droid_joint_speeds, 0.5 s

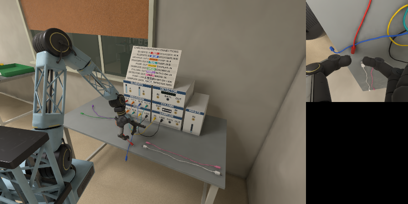R joints -18 22 -39 131 -11 30 22, 486 -222 62, -8 -32 -94, 86 -50 10, 25, tips 0 -25 158, 30 125 157, 0 23 160, -30 123 159. Torso joints 395. Base. Camera -340 -492 774, 88 13 -45, 16 -99 4

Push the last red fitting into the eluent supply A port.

[0.02, 0.23, -0.12, -0.23, 0.32, 0.41, 0.53, 0.84, 0.000, 0.000, 0.000, 0.000, 0.000, 0.000, 0.000, 0.000, 0.000, 0.000, 0.000, 0.000, 0.000, 0.000, 0.000, 0.000]
